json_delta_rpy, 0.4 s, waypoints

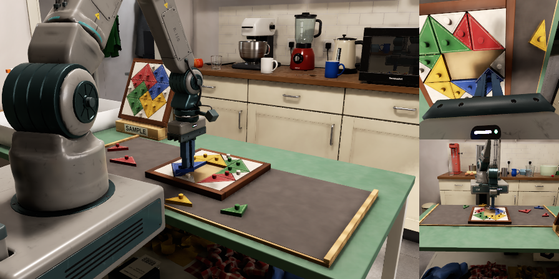R 488 24 63, 0 0 -100, -99 10 0, 10. Base. Camera -332 -496 423, 84 46 -29, 48 -88 0

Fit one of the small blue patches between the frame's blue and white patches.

{"arm": {"position": {"x": -1.7, "y": 2.2, "z": -17.2}, "rotation": {"roll": 0.0, "pitch": -0.1, "yaw": 0.4}, "grip": 0.00}}
